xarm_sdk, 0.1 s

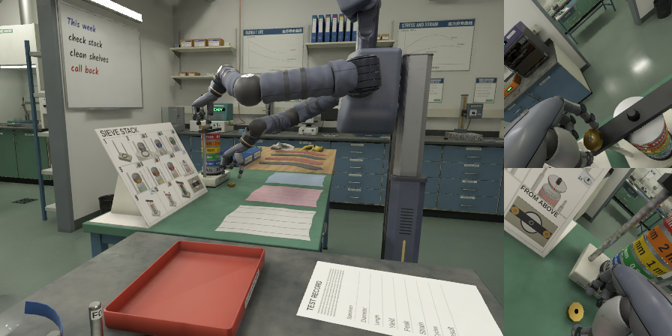R 542 -4 873, 0 0 -100, 100 0 0, 31, tips 15 15 124, 15 78 125, 6 44 75, -10 40 66, -21 39 59. L 651 21 1071, 0 0 -100, -100 1 0, 13, tips 1 -28 125, 29 -67 126, 6 -45 70, -10 -42 62, -22 -41 56. Base. Camera 118 1311 1150, 25 -95 -18, -97 -25 1
right.set_servo_cartesian([542.3, -4.0, 872.6, -179.8, -0.2, 89.8])
right.set_gripper_position(275)
right.move_thumb(15.2, 15.0, 124.0)
right.move_index(15.2, 78.4, 125.2)
right.move_middle(5.9, 43.7, 74.6)
right.move_ring(-9.7, 39.9, 66.4)
right.move_little(-21.2, 38.7, 59.2)
left.set_servo_cartesian([651.5, 20.9, 1071.3, 180.0, 0.0, -90.3])
left.set_gripper_position(115)
left.move_thumb(0.9, -28.0, 124.6)
left.move_index(29.4, -66.8, 126.0)
left.move_middle(6.5, -45.2, 69.6)
left.move_ring(-9.9, -42.2, 61.8)
left.move_little(-21.7, -41.0, 56.3)
base.move(0.0, 0.0, 0.0)

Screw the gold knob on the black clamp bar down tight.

right.set_servo_cartesian([542.3, -4.2, 872.6, -179.8, -0.2, 89.8])
right.move_thumb(15.4, 14.9, 124.0)
right.move_index(15.2, 78.1, 124.9)
right.move_middle(5.9, 43.7, 74.5)
right.move_ring(-10.6, 40.1, 66.0)
right.move_little(-21.0, 38.7, 59.0)
left.set_servo_cartesian([651.4, 20.4, 1071.8, 180.0, 0.0, -90.4])
left.set_gripper_position(187)
left.move_thumb(17.9, -22.0, 123.6)
left.move_index(14.4, -71.8, 125.0)
left.move_middle(6.4, -45.2, 69.3)
left.move_little(-21.4, -41.0, 56.5)
base.move(-0.1, 0.0, 0.0)
